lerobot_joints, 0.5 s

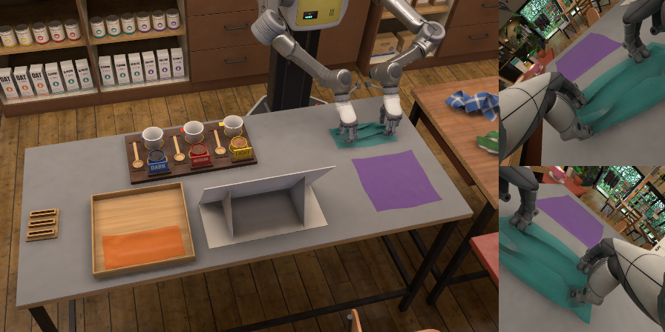R joints 94 42 -114 101 44 -50 106, 723 -83 837, 2 0 -100, 100 2 2, 40, tips 13 19 134, 25 76 134, 7 75 134, -11 44 64. L joints 64 40 -72 99 37 -71 74, 725 87 836, 2 0 -100, -100 7 -2, 43, tips 12 -13 134, 25 -73 135, 7 -72 135, -11 -45 64. Torso joints 646. Base. Camera 1999 -899 2231, -64 21 -74, 27 96 3
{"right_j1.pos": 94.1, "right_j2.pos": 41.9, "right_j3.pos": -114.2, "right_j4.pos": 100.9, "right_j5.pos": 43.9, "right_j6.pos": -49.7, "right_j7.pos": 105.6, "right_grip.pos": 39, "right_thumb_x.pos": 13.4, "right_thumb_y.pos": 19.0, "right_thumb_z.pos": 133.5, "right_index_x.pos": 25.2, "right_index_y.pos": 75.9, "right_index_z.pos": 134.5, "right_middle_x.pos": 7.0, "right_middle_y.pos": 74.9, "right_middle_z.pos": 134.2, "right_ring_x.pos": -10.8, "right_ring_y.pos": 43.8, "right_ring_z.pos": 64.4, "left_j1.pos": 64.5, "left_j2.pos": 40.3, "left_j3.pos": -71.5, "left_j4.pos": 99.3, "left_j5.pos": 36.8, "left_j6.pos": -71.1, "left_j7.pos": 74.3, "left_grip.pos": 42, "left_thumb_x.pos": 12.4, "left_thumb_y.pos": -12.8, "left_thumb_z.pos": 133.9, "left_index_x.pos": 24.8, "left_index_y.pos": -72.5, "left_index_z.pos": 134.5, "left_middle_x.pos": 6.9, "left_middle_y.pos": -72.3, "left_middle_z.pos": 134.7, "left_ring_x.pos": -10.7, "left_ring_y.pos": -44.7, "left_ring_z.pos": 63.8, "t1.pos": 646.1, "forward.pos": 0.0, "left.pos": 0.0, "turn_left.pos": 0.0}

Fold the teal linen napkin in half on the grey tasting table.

{"right_j1.pos": 93.7, "right_j2.pos": 41.6, "right_j3.pos": -114.1, "right_j4.pos": 100.3, "right_j5.pos": 43.5, "right_j6.pos": -49.6, "right_j7.pos": 105.7, "right_grip.pos": 35, "right_thumb_x.pos": 13.3, "right_thumb_y.pos": 19.8, "right_thumb_z.pos": 133.7, "right_index_x.pos": 25.2, "right_index_y.pos": 72.8, "right_index_z.pos": 135.2, "right_middle_x.pos": 6.9, "right_middle_y.pos": 72.2, "right_middle_z.pos": 135.4, "right_ring_x.pos": -10.8, "right_ring_y.pos": 44.3, "right_ring_z.pos": 66.5, "left_j1.pos": 64.3, "left_j2.pos": 40.1, "left_j3.pos": -71.6, "left_j4.pos": 98.8, "left_j5.pos": 36.1, "left_j6.pos": -70.7, "left_j7.pos": 74.4, "left_grip.pos": 28, "left_thumb_x.pos": 12.7, "left_thumb_y.pos": -18.4, "left_thumb_z.pos": 133.8, "left_index_x.pos": 25.8, "left_index_y.pos": -72.6, "left_index_z.pos": 135.5, "left_middle_x.pos": 7.0, "left_middle_y.pos": -72.6, "left_middle_z.pos": 135.0, "left_ring_x.pos": -10.7, "left_ring_y.pos": -44.0, "left_ring_z.pos": 67.8, "t1.pos": 645.8, "forward.pos": 0.0, "left.pos": 0.1, "turn_left.pos": 0.0}
